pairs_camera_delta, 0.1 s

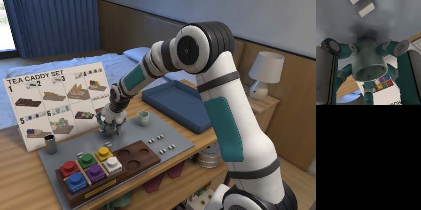R -218 94 973, -36 57 74, -57 -76 31, 54, tips 0 -35 147, 32 -10 146, 21 28 146, -21 29 146, -31 -10 146. Camera 651, 8 -86 -51

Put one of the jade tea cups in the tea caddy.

position x=+1 y=-6 z=-4 grip=-15 thumb thumb_x=+0 thumb_y=+31 thumb_z=-16 index index_x=-36 index_y=+11 index_z=-22 middle middle_x=-24 middle_y=-31 middle_z=-22 ring ring_x=+23 ring_y=-33 ring_z=-22 little little_x=+37 little_y=+11 little_z=-23
